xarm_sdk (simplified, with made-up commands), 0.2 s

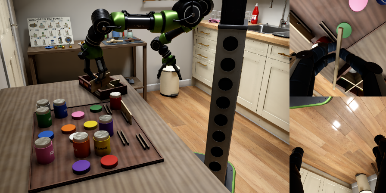R 246 -268 771, -2 -16 -99, 100 -1 -2, 126, tips 0 -75 146, 12 74 147, -12 74 147. L 376 415 962, -12 2 -99, 99 -10 -12, 0, tips 0 9 144, 12 -7 146, -12 -7 146. Base. Camera -155 1281 1308, 32 -86 -39, -94 -35 0
right.set_servo_cartesian([246.3, -268.1, 770.6, -179.0, 9.1, 89.4])
right.set_gripper_position(850)
right.move_thumb(0.0, -74.9, 145.6)
right.move_index(11.5, 73.7, 146.7)
right.move_middle(-11.5, 73.7, 146.7)
left.set_servo_cartesian([375.8, 415.2, 962.4, -173.1, -0.6, 84.1])
left.set_gripper_position(0)
left.move_thumb(0.0, 8.9, 143.9)
left.move_index(11.5, -7.2, 146.1)
left.move_middle(-11.5, -7.1, 146.1)
base.move(0.0, 0.0, 0.0)

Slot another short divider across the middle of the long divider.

right.set_servo_cartesian([246.2, -268.1, 770.7, -179.0, 9.1, 89.4])
right.move_index(11.5, 73.6, 146.8)
right.move_middle(-11.5, 73.6, 146.8)
left.set_servo_cartesian([423.9, 351.9, 961.7, -173.3, -0.2, 73.6])
left.move_thumb(0.0, -24.0, 121.9)
left.move_index(11.5, 21.5, 128.6)
left.move_middle(-11.5, 20.8, 129.2)
